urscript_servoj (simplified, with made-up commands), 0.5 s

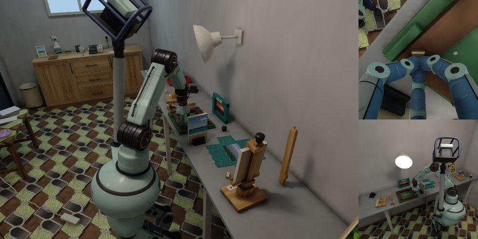R joints -47 31 104 -12 39 41, 317 360 852, 1 0 -100, 97 25 1, 0, tips 0 -6 145, 5 3 146, -5 3 146. Torso joints 233. Base. Camera -102 -914 1655, 25 83 -49, 95 -31 -4
servoj([-0.8148, 0.5411, 1.8094, -0.2056, 0.6829, 0.7138])
rq_move(255)
set_thumb([0.000, -0.006, 0.145])
set_index([0.005, 0.003, 0.146])
set_middle([-0.005, 0.003, 0.146])
set_torso([0.233])
set_base([0.000, 0.000, 0.0000])

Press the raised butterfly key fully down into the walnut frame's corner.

servoj([-0.8106, 0.5828, 1.8066, -0.2178, 0.6519, 0.7245])
rq_move(204)
set_thumb([0.000, 0.016, 0.132])
set_index([-0.023, -0.013, 0.122])
set_middle([0.022, -0.013, 0.123])
set_torso([0.232])
